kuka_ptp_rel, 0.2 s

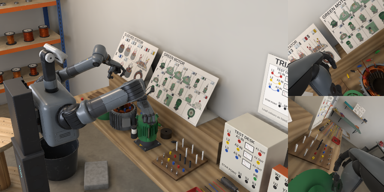R joints 111 52 -108 112 102 -99 169, 518 -170 186, -1 0 -100, -12 -99 0, 1, tips 15 33 107, 25 55 109, 6 45 64, -14 43 57. L joints 34 62 -12 128 53 -100 52, 546 260 289, 0 0 -100, -99 -11 0, 28, tips 17 -16 108, 27 -78 109, 6 -44 75, -13 -40 66. Torso joints 610. Base. Camera -402 -1595 1292, 46 74 -48, 85 -53 0

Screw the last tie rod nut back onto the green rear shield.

R: PTP_REL {A1 0.12, A2 0.55, A3 -0.25, A4 1.23, A5 -1.71, A6 0.63, A7 -1.28}
R: GRIP(5.5)
R: SET_thumb({thumb_x -0.2, thumb_y -3.0, thumb_z -0.3})
R: SET_index({index_x 0.1, index_y 3.9, index_z 0.0})
L: PTP_REL {A1 -0.05, A2 0.02, A3 0.06, A4 0.05, A5 0.02, A6 0.00, A7 0.00}
L: GRIP(28.6)
